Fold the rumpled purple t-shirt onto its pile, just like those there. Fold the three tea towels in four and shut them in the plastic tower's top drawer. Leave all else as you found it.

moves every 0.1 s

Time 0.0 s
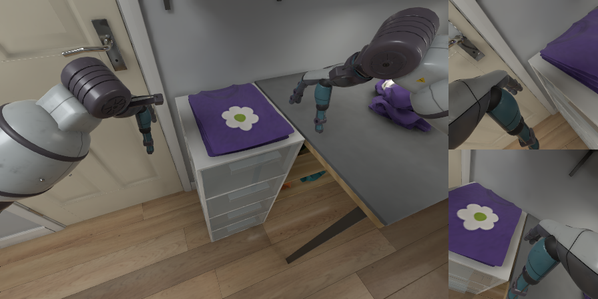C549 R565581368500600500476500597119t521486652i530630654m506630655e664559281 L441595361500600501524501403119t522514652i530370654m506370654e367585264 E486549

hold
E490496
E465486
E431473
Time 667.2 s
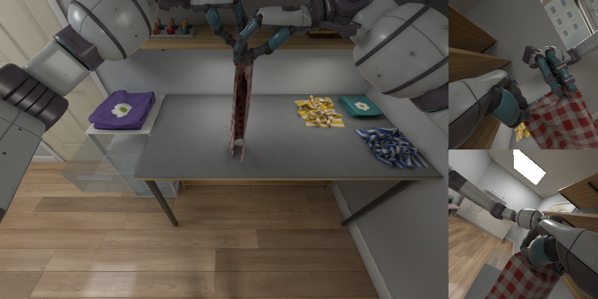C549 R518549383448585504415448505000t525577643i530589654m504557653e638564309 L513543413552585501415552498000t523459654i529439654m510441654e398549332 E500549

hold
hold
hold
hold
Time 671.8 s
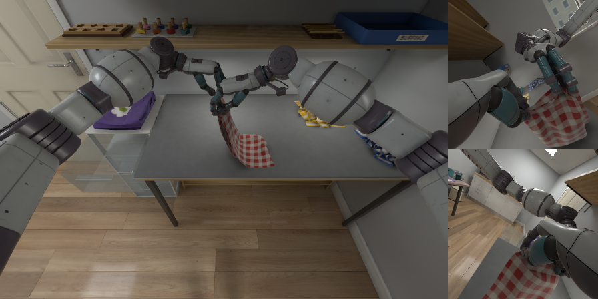C549 R501598390468595502405468506000t525577643i530589654m504557653e624577316 L496594420547588501412547497000t523459654i529439654m510441654e396571326 E500549

L499498501
R501501499500501499500
hold
hold
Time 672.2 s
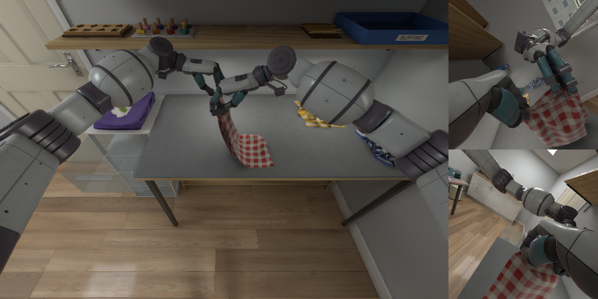C549 R501598391468595502405468506000t525577643i530589654m504557653e623576317 L495594421547588501412547497000t523459654i529439654m510441654e395571326 E500549

R500501499500500500500
R498504499 L496502501
R489512499500500498500 L488510501500501502500
R480520500499500496500 L480519501
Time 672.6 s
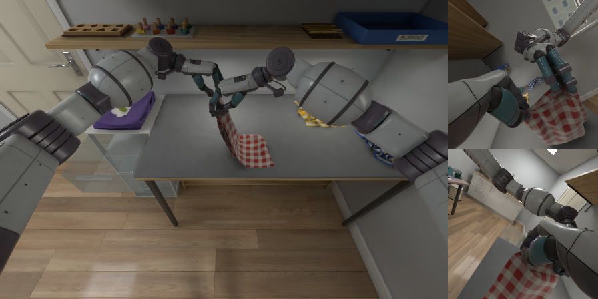C549 R499600390469595502405469506000t525577643i530589654m504557653e622577317 L493596421546589501411546498000t523459654i529439654m510441654e394571326 E500549

R475523500499501496500 L476522502500500502500e492503494
R475523501500501496500 L474523502500500502500e491502494
R475522500500500496500 L475521502500500503500
R476523499500500496500 L476523501500500503500
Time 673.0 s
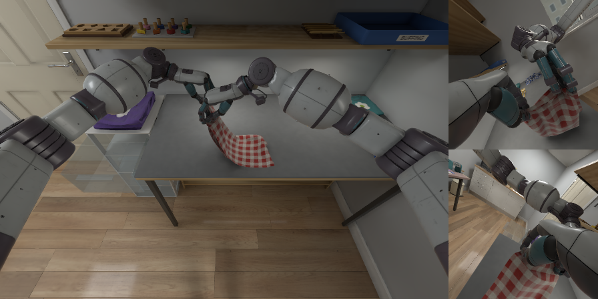C549 R489609391475597501404474506000t525577643i530589654m504557653e614579321 L484606421543590500410543498000t523459654i529439654m510441654e392573323 E500549

R476523499500501496500 L477522501
R477523499500501496500 L476522501500500502500
R476523499500500496500e481502509 L475523501500500503500
R475523499500500496500 L475522501500500503500
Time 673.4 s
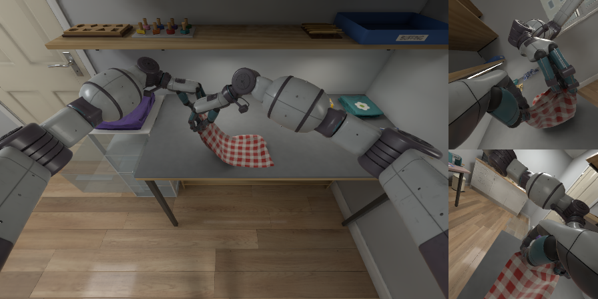C549 R479619390480598501402480506000t525577643i530589654m504557653e606581325 L474616421541591500409541498000t523459654i529439654m510441654e389577320 E500549

R476523500500501496500 L475522501500500503500
R476524499500501496500 L476523501500500503500e496501497
R476524499500500496500 L477523501500500503500
R476523500500500496500 L476522502501500503500
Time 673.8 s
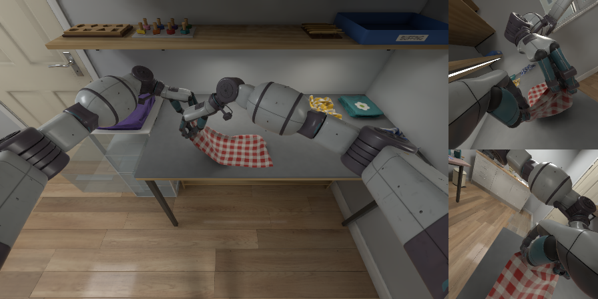C549 R469628391485599501401485506000t525577643i530589654m504557653e596583329 L464625421537593500407537498000t523459654i529439654m510441654e387578319 E500549

R476524499500500496500 L476523501
R475523499500501496500 L476522501500500503500
R475521499500501496500e476502506 L476520501500500504500
R476520499500500497500e476501506 L476518501500500504500
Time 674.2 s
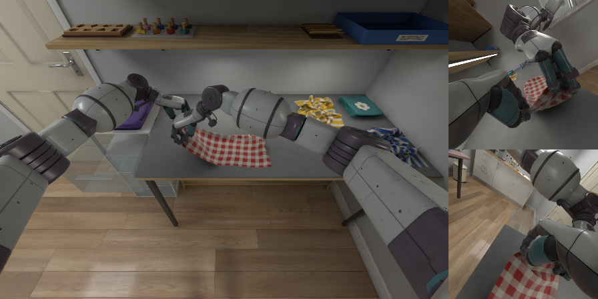C549 R459637390491600500401491507000t525577644i530589654m504557653e585585331 L455635421534594500406534498000t523459654i529439654m510441654e387580317 E500549

R477519499500500497500 L476518501500500504500
R477520499500500497500 L477519501500500504500
R476520500501501497500 L477519502500500504500
R476520500501501497500 L477518502500500504500e500498501
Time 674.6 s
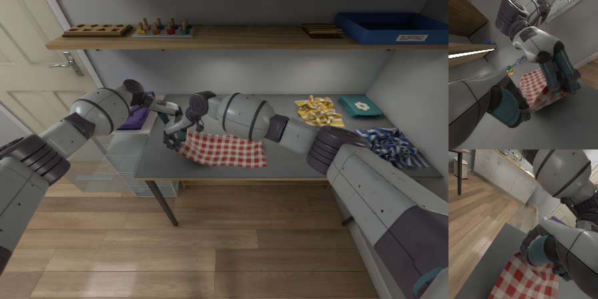C549 R450645391495600500400495506000t525577644i530589654m504557653e574587333 L445643421529596500404529497000t523459654i529439654m510441654e387582317 E500549

R476519499500500497500 L477518501501500504500e500497501
R476519499500500497500 L476518501501500504500e501499501
R476518499 L476517501500500504500
R476520499500501498500 L476519501500500505500
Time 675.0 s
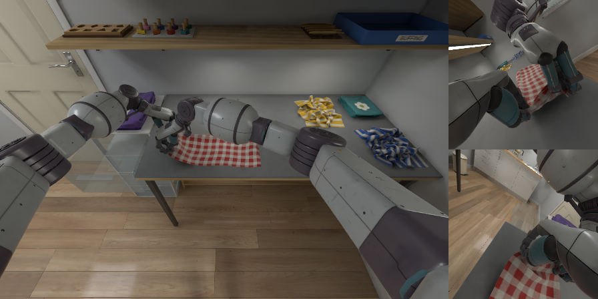C549 R440653391498600500400498506000t525577644i530589654m504557653e563589334 L435651421524597500403524497000t523459654i529439654m510441654e388582317 E500549

R476517499 L476515501500500505500
R474514499501500499500 L476512502500500505500
R474514499 L475512501500500505500
R477512499 L478510501500501505500
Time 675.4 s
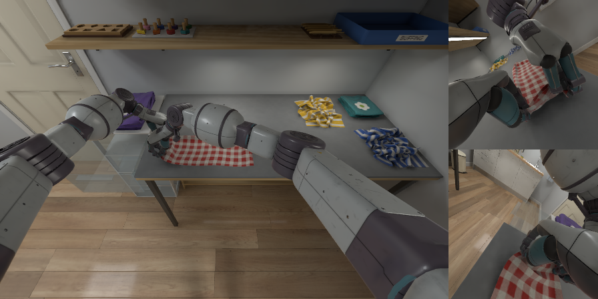C549 R429659391500600500400500506000t525577644i530588654m504557653e550591333 L425657421518598500402518497000t523459654i529439654m510441654e389582318 E500549

R487507499 L487505501
Re497497501 L496501502
hold
L500499501501500501500
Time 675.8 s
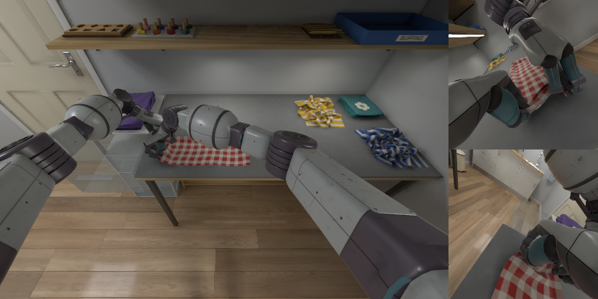C549 R426660391500600500400500506000t525577644i530588654m504557653e547590333 L422659421516599499401516498000t523459654i529439654m510441654e390582319 E500549

hold
hold
hold
hold
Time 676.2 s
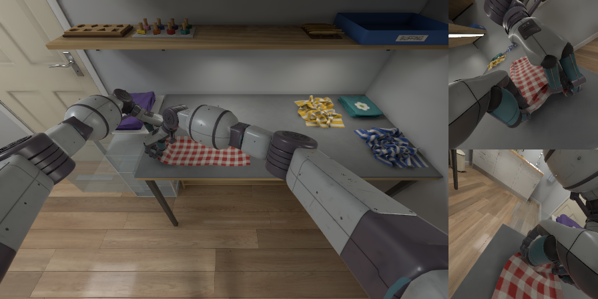C549 R426660391500600500400500506000t525577644i530588654m504557653e547590333 L422659421515599500401515498000t523459654i529439654m510441654e390582318 E500549

hold
R499502499t500506496i499489497m503494495 L499500501t502465486i499521490m497508495
Rt498483505i499497499m501510500 L498501501t500486495i500500499m496490501
R498503499t497455510i500507501m499533503 L497501501t498515500i501473502m497469502
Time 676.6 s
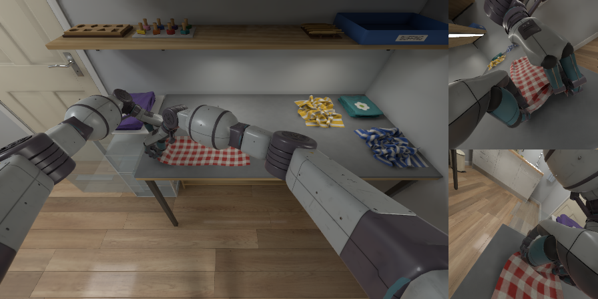C549 R426661391500600500400500507000t527576643i530590654m506559652e546590333 L421659421515599500401515498000t523458653i529438654m508439654e390582318 E500549

R498502499t495446511i500511501m500537503 L497501501t498528500i500462500m498465502
R498502500t496452506i500511501m501530501 Lt499530501i500464500m499476500
Rt498474500m501516499 L499501500t500515500i500483499m499485499
R498502500t499489499m500507499 L498501500
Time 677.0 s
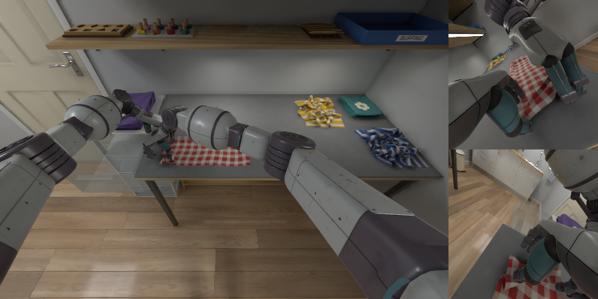C549 R425661390500600500400500507060t522518654i530600655m506598655e546591333 L421660421515599500401515498063t521484654i530399655m506404655e390582319 E500549

Rm500502500 L498502500
R498501500 L498502500
R498500500 L498501500
R498501500t500501500 L498500500
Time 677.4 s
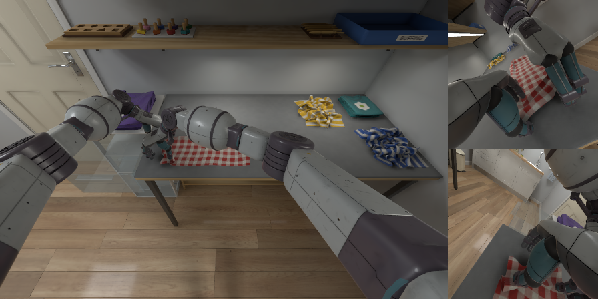C549 R424662390500600500400500507065t521515653i530600655m506600655e545591332 L420660421515599500401515498065t521485654i530399655m506400655e390582319 E500549

R498501500 L498501500
R498501500 L498501500
L498501500
R499501500
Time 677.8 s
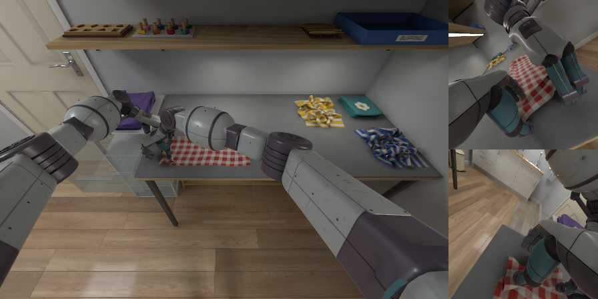C549 R423662390500600500400500507064t521516653i530600655m506600655e544591332 L419661421515599500401515498065t521485654i530399655m506400655e391582319 E500549

R498501500 L499501500
hold
L499500500
hold
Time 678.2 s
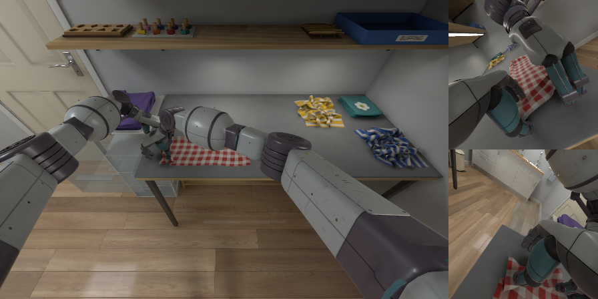C549 R423662390500600500400500507064t521516653i530600655m506600655e543591332 L418661421515599500401515498065t521485654i530399655m506400655e391582319 E500549

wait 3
R501500500 L501500500
hold
R501499500 L501500500
hold
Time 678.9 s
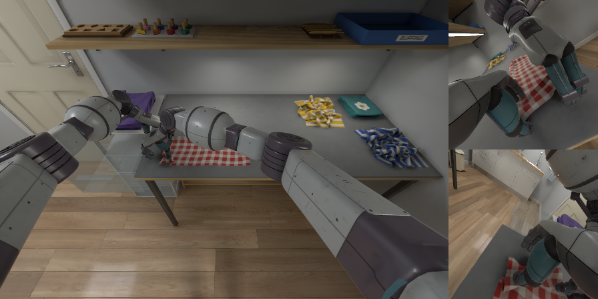C549 R423662390500600500400500507064t521516653i530600655m506600655e543591332 L419661421515599500401515498065t521485654i530399655m506400655e391582319 E500549

hold
hold
R500487500 L501487500
R500473501 L501473500e483488495
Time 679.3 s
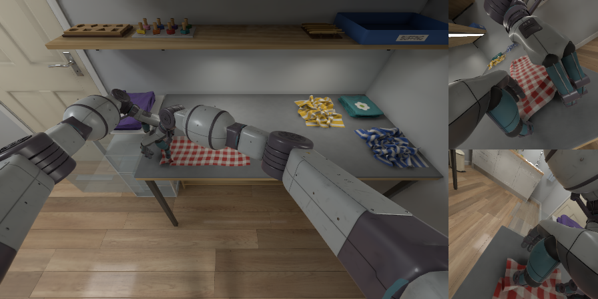C549 R423658390500600500400500507064t521516653i530600655m506600655e544590332 L419657421515599500401515498065t521485654i530399655m506400655e390581318 E500549

R501465501 L501465500e481484495
R503470499 L504470498e486487496
R512481499 L515482499e493494498
R522492500 L525492501e499500500
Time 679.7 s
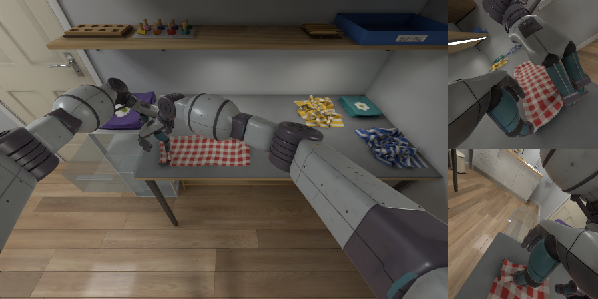C549 R427648391500600501400500507064t521516653i530600655m506600655e549585336 L423647421515599500401515498065t521485654i530399655m506400655e384576317 E500549

R528500501 L532500501e503504501
R529499501 L533498501
R528497500 L532496501
R527499498e526499499 L532498499
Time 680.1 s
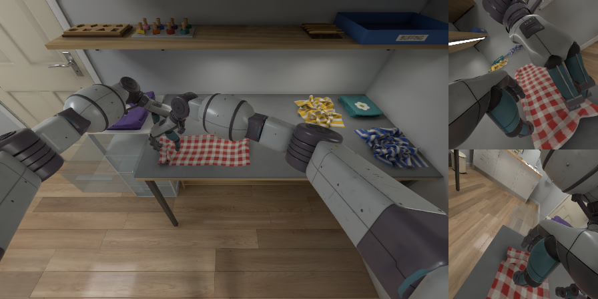C549 R439647390500600501400500507064t521516653i530600655m506600655e561586335 L437646421515599500401515498065t521485654i530399655m506400655e385577317 E500549

R527500499e525498499 L532500499
R528499501 L532499500500500500500
R529505500499499500500 L532504501500500503500
R530511499499498500500 L533511500500501505500
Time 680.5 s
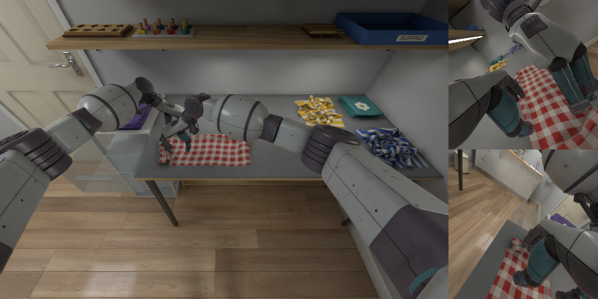C549 R451648390500600500400500506064t521516653i530600655m506600655e572586334 L450647421512599500401512498065t521485654i530399655m506400655e389578319 E500549

R531513499499498500500 L534513500500501506500e515499510
R530512500500498500500 L533512500500501507500
R530512500500498500500 L532511500500501507500
R528512499500498499500e519502494 L530511500500501506500
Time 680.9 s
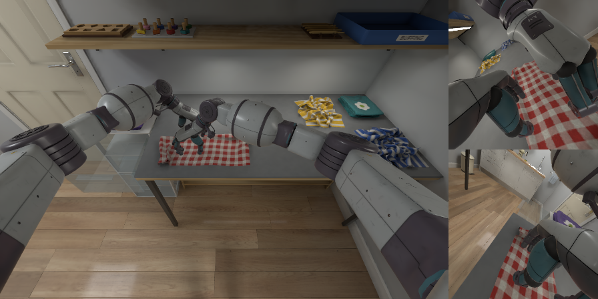C549 R464654390499600500400499503064t521516653i530600655m506600655e582589330 L464653421502600499400502500065t521485654i530399655m506399655e396578324 E500549

R518508499 L519508500
R506502501500499500500
hold
hold
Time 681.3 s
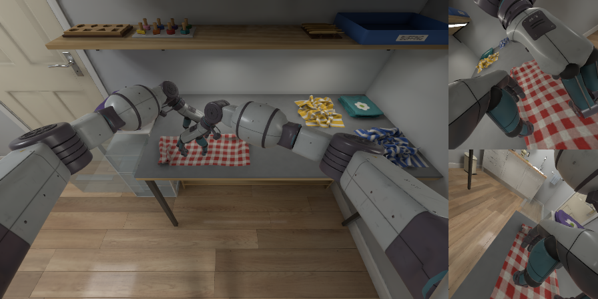C549 R467655390500600501400500501064t521516653i530600655m506600655e585589330 L467654422500600499400500500065t521485654i530399655m506399655e400579325 E500549

hold
hold
R501500500 L502500500
R501500500
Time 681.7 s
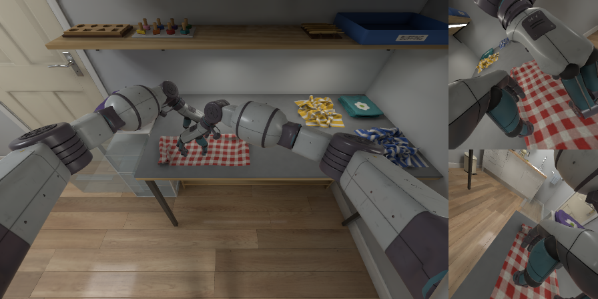C549 R467655390500600500400500502064t521516653i530600655m506600655e585589330 L467654421500600499400500500065t521485654i530399655m506399655e399579325 E500549

hold
hold
hold
hold
R501504504 L503505503
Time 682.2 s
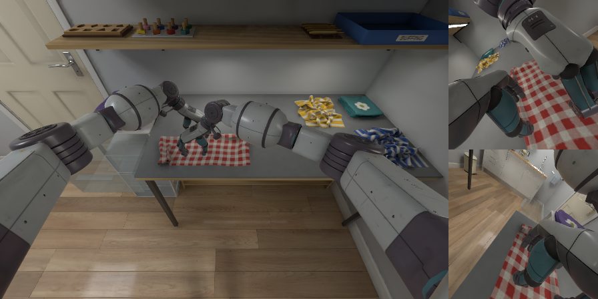C549 R467655390500600500400500502064t521516653i530600655m506600655e585589330 L467654422500600499400500500065t521485654i530399655m506399655e399579325 E500549

R502509508 L505510506
R503513510 L507513508
R503512511 L507512508
R502511510500500500500 L507511508
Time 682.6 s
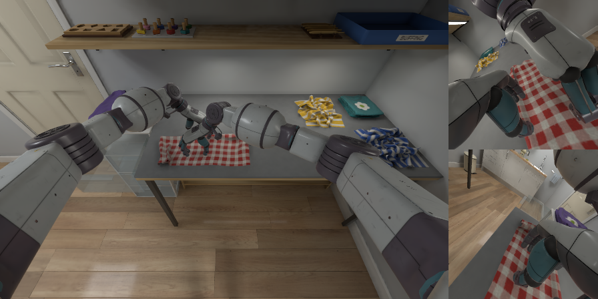C549 R468659394500600500400500502064t521516653i530600655m506600655e583591329 L470659424501600499400501500065t521485654i530399655m506399655e406581327 E500549

R502512509 L506511507
R501514505 L504512504
R501514502 L501513501
R500509500 L499509500
